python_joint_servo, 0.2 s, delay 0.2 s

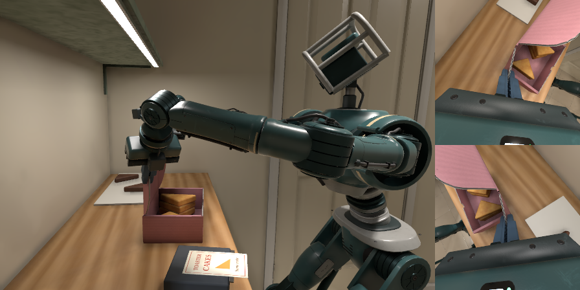R joints 95 38 -80 70 -71 75 -36, 606 -154 1034, 21 53 -82, 93 -37 0, 2. L joints 98 34 -86 62 -64 74 -43, 627 145 1037, 20 -56 -80, -94 -34 0, 2. Torso joints 332. Base. Camera 551 817 1224, -13 -98 -16, -99 13 2
right.servo_j([1.656, 0.663, -1.388, 1.226, -1.232, 1.313, -0.633])
right.gripper.move(0.002)
left.servo_j([1.714, 0.587, -1.497, 1.075, -1.112, 1.284, -0.756])
left.gripper.move(0.002)
torso.move(0.332)
base.move(0.000, 0.000, 0.000)

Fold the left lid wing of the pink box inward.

right.servo_j([1.713, 0.744, -1.481, 1.476, -1.388, 1.159, -0.153])
right.gripper.move(0.000)
left.servo_j([1.774, 0.682, -1.586, 1.357, -1.268, 1.103, -0.263])
left.gripper.move(0.000)
